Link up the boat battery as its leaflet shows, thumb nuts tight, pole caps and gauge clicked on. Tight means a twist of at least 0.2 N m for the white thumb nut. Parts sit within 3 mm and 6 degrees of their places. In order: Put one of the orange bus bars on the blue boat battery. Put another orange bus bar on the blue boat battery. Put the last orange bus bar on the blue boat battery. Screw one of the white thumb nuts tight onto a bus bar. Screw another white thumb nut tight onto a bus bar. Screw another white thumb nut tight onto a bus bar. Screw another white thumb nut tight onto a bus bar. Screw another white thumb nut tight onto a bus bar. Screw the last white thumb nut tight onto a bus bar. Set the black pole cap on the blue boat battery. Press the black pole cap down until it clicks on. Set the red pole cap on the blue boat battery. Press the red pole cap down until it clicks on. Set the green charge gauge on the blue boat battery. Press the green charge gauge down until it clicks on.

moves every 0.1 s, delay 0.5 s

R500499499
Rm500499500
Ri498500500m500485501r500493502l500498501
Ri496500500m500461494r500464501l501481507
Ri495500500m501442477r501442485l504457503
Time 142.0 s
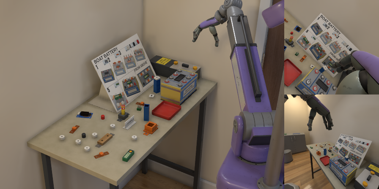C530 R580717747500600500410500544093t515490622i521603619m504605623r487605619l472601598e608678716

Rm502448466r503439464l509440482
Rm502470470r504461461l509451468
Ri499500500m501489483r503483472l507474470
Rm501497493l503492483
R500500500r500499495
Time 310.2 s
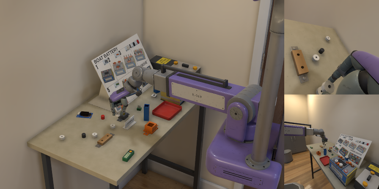C530 R479786702499600500400499493003t515531622i515565622m507533570r492529564l483531556e526734691

R538489547500497499500
R538490547500497499500
R538490547500497499500
R538490547
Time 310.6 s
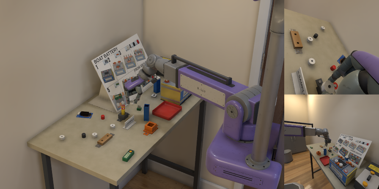C530 R496782722500600500401499488003t515531622i515565622m507533570r492529564l483531556e538730709

R538489547501498500500
R538490546501498500500
R534492542500498499500
R529494537
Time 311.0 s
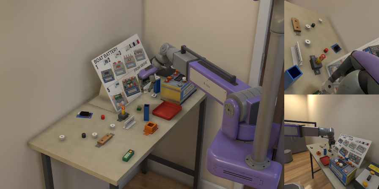C530 R513777743500600499401500483003t515531622i515565622m507533570r492529564l483531556e551727729

R523498528500499499500
R516502519
R510504512
R506504506
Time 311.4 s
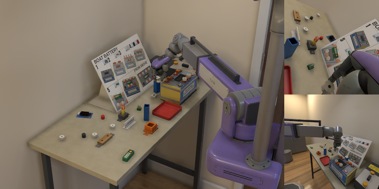C530 R529773763499600500402499481003t515531622i515565622m507533570r492529564l483531556e563724748

R503503502501500500500
hold
hold
hold
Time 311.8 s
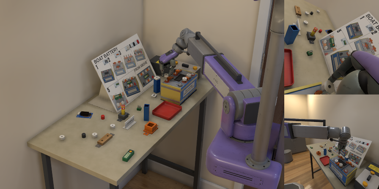C530 R536774772500600499402500480003t515531622i515565622m507533570r492529564l483531556e569724758

hold
hold
R499499498
hold
hold
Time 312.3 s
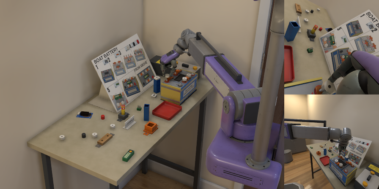C530 R537775773500600500402500480003t515531622i515565622m507533570r492529564l483531556e570725758

hold
R501501500
R501504500
R501506499
R501506499
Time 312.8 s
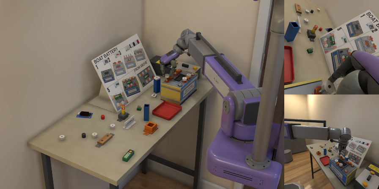C530 R537775773500600500402500480003t515531622i515565622m507533570r492529564l483531556e569725758

R500505499
R500503499
R500503499
hold
hold
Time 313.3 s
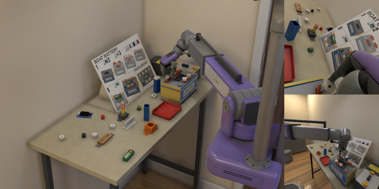C530 R537777773500600500402500480003t515531622i515565622m507533570r492529564l483531556e570727758

R500502500499521500500
R500502500500543501500
R500502499501552501500
R500501498501553501500
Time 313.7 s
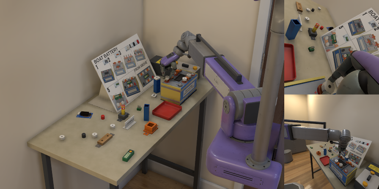C530 R537778773500600500402500480003t514532622i515565623m507533570r492529564l483531556e570727757

R500499499501552501500
R500499499501553501500
R499499499501553500500
R499500499500549499500
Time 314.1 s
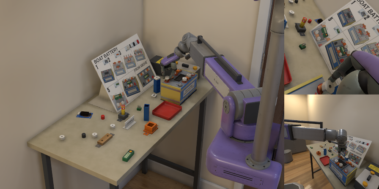C530 R537778773500600500402500520003t515532622i515565623m507533570r492529564l483531556e571728744

R500499499501531499500
R500499500501511500500
hold
hold
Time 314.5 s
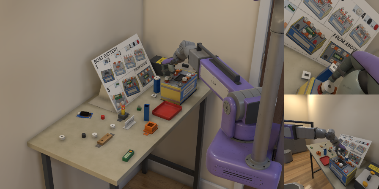C530 R537778772500600500445500583003t515532622i515565623m507533570r492529564l483531556e563728727

R500499500500498499500t502509497i502490498
R499497500500493500500t500503499i500497499r500500499
R499495500500476500500t500499500i500501500r500500501
R500493500501458500500r499500500
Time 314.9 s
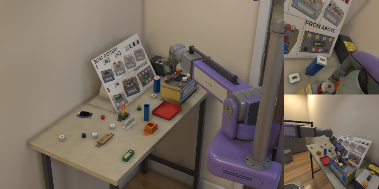C530 R537778772500600500479500598003t514531622i515565623m507533570r492529564l483531556e557728723

R501493500501450501500i500501500r500500499
R501496500500449501500t499500500r500500499
R501499500499449501500t500498500i500502500m500500501r501500500
R501500500499448501500t500496500m500500503r500500503l500500502
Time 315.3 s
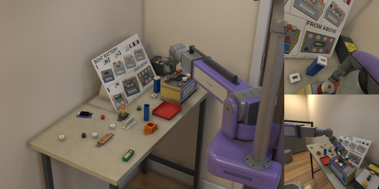C530 R537778772500600500470500595004t514530622i515566622m507533570r492529564l483531556e560727725

R501500500499448500500i500501500l499500504
R500499500499449500500m500502505r499500503l500500508
R500499500499449500500i499501500m499502509r499502506l500499507
R500500500499449500500t501503500i500503501m499503513r499503510l500501511
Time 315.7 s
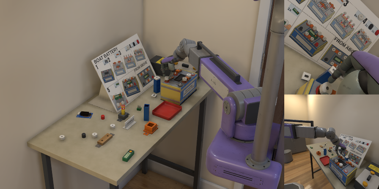C530 R537776772500600501414500551006t514529622i515567622m507533570r492528565l483531556e570726739

R501501499499449499500t501506500i500499500
R500502499499451499500i500497500
R500501499499467499500t500505500i500495500l500501502
R500500499499483499500t499499500
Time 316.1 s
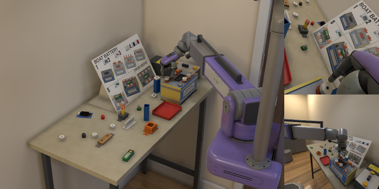C530 R537776773500600501403500476011t514526622i516568623m507534575r492529569l482531561e568726760

R500500498499492499500t499502499i500498500
R500500499499500499500t500508497i501494499m500499498r500499497l501500499
R501499500499523500500t501514495i501489498m500498496r500499496l501499496
R501499500500546500500t502515495i502488497m500498496r500499496l502499496
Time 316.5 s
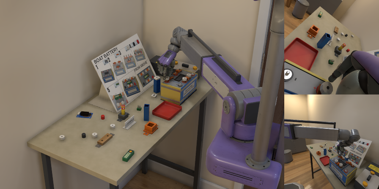C530 R537777773499600501442500418008t516530622i515568623m506536586r491532578l482532570e557726773

R501499499500557500500m500498496r500499496l502499496
R500499499500558501500i502487497m501498496r500499496l502500496
R500499498501559501500m501499496r500499496l501499496
R500498498501559500500i501488498m500499496r500499496l501499496
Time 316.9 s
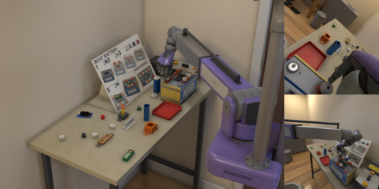C530 R537777773500600500446500416006t515530622i515566623m506536586r491531577l482532569e558727773

R500498499501559500500m500499496r500499496l501499496
R500498499502559501500m500499496r500499496
R500498499502559500500m500499496r500499496
R500498500502557500500m500499496r500499496l500501499
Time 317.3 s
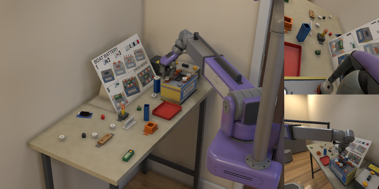C530 R537777773500600499401500483004t515531622i516565622m507533581r492530573l484531564e571727754

R499498500502556500500
R500498499501557500500m500500497r500500496l500501499
R500499499501558499500
R499499499501558499500
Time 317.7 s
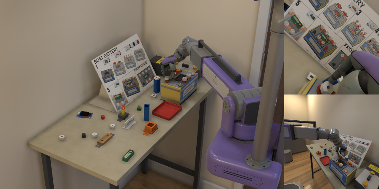C530 R537777773499600499424500565003t515531622i515565623m507532576r492529569l484530559e567727731

R499498499501559499500m500501498r500501497
R500499500500559498500
R500499500500559498500
R500499500500559499500
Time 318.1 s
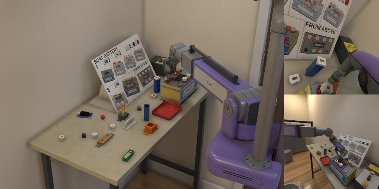C530 R537777772499600500498500600003t515531622i515564623m507532572r492528566l483531557e551727722

R500499500499559500500
R500499500499557500500t502512496i501491498
R500498500499538499500t501505499i501496500r500500499
R500497500499515499500t500499500i500499500r500500501l501500500
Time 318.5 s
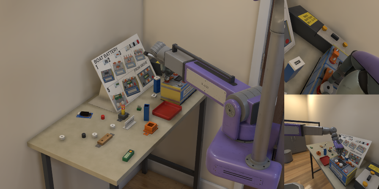C530 R537777772500600500576500565003t515530622i515564623m507533570r492529564l483531556e530727732

Ri500499500r499500500l500500499
Ri499500500r500500499l499500500
Rt501499500i500501500r500500499l500500501
Rt501498500i500502500l500500501
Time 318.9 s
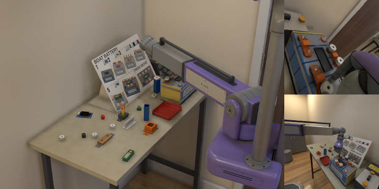C530 R537777772500600501599500488004t515531622i515565623m507533570r492529564l483531556e522727751

Rt501496500i500503500
R501498500500490500500t500497500
R501497500500467500500m500500503r500500503l500500502
R500497499500449500500m500500507r499501505l500501505
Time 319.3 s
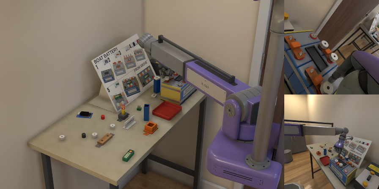C530 R537777772500600500598500482006t515529622i515567623m507533570r492529564l483531556e522727752

R501497498500443500500m500502512r499501505l500499508
R501498498501443500500m500502507l500501507
R501499499502443500500m500501504r500501503l500500504
R501499499502442500500m499501503r500501503l500501503
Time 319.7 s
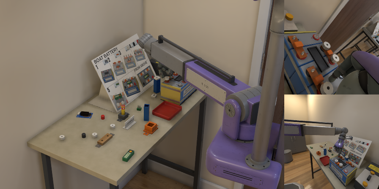C530 R537777773500600500600500504011t515525622i515569623m507533570r492529565l483531557e523726747

R501499500501443501500r500501503
R501499500501443501500m500501503r500501503l500501502
R501498500501444501500m500501503r500501503l500501502
R501498500501445501500m500501503l500501502
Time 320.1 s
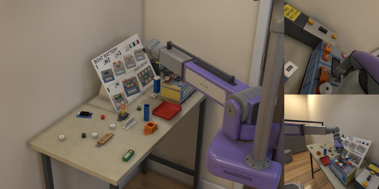C530 R537776773501600500563500578012t515525622i515570623m507534580r492530571l482531564e536726728

R501499500501445501500m500501503r500500503l500501504
R501500500500446502500
R501500500499444501500l500500503
R500499500499443501500
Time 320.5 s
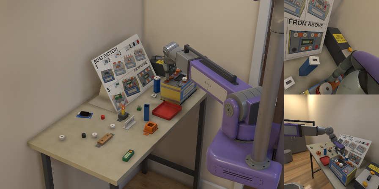C530 R537776772501600500482500598012t515525622i515570623m507535584r492531575l482532566e556726723

R500499500499442501500
R501499500499441501500
R500499500499442501500
R500500500498443500500t500502500
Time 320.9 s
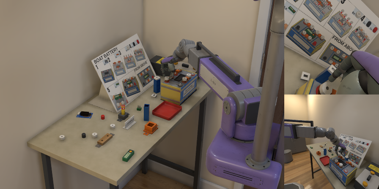C530 R537776772501600501416500554013t515525622i515570623m507536586r492531578l482532570e569726736

R500501500499442499500t500505500i500497500
R500501500499448500500
R500501500498466500500t499504500i500496500
R500500499499484499500t499504500i500496499
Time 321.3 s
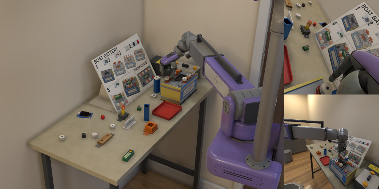C530 R537776772500600501404500471013t515525622i515570623m507536586r492531579l482532571e569726759

R500499499500493499500t500501500i501497500r500500499
R500499499499504500500t501507498i501493499m500500498r500499497l501500498
R500500500499528500500t501512496i502488498m500498496r500499496l502499496
R501499499500549500500t501514495i502487497m500498496r500499496
